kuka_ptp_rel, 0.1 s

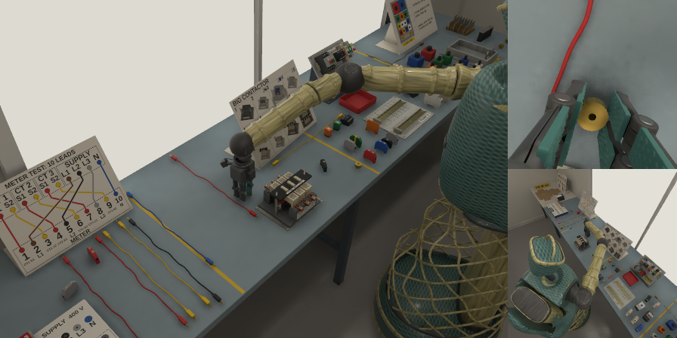R joints 92 -9 71 50 -76 -76 -104, 863 271 27, 0 0 -100, -33 -94 0, 24. Torso joints 633. Base. Camera 400 1469 1298, 25 -70 -67, -94 -33 0

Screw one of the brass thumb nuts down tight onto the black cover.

PTP_REL {A1 0.28, A2 0.06, A3 0.05, A4 0.13, A5 0.18, A6 -0.15, A7 0.02}
GRIP(17.8)
